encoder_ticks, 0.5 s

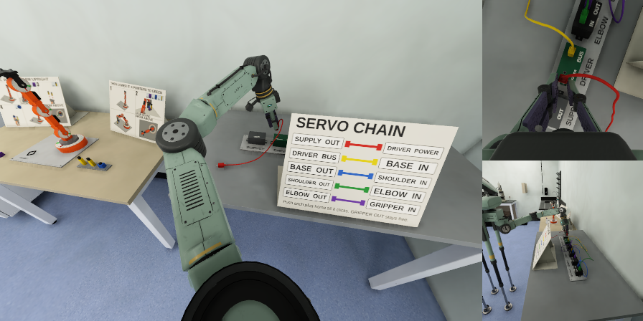R joints -37 100 80 67 -109 -86 42, 876 -56 112, 12 -37 -92, -96 -27 -2, 16. Torso joints 618. Base. Camera 237 10 501, 71 9 -70, 12 -99 0
1625,3181,2953,2811,804,1075,2525,16,618,0,0,2048

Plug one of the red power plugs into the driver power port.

1636,3152,2948,2790,781,1078,2477,7,618,0,0,2048
